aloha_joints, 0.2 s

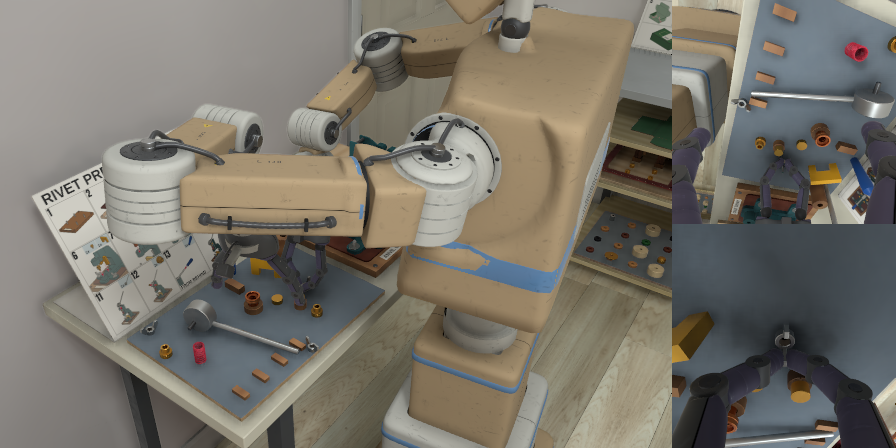R joints 79 -3 -111 77 -54 -4 -11, 351 15 31, -1 24 -97, -100 -1 0, 0, tips 0 -7 145, 0 7 146. L joints 98 40 -102 125 -71 -1 6, 322 201 166, 3 -17 -98, 98 18 0, 126, tips 0 73 147, 0 -70 148. Torso joints 560. Base. Camera -170 881 853, 38 -74 -56, -89 -46 0
[1.718, 0.690, -1.783, 2.190, -1.235, -0.010, 0.101, 1.00, 0.000, 0.073, 0.147, 0.000, -0.070, 0.148, 1.386, -0.051, -1.936, 1.343, -0.941, -0.068, -0.198, 0.00, 0.000, -0.007, 0.145, 0.000, 0.007, 0.146, 0.560, 0.000, 0.000, 0.000]

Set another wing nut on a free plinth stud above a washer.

[1.718, 0.690, -1.783, 2.190, -1.235, -0.010, 0.101, 1.00, 0.000, 0.074, 0.146, 0.000, -0.074, 0.147, 1.386, -0.051, -1.936, 1.344, -0.941, -0.068, -0.198, 0.00, 0.000, 0.007, 0.137, 0.000, -0.015, 0.133, 0.560, 0.000, 0.000, 0.000]
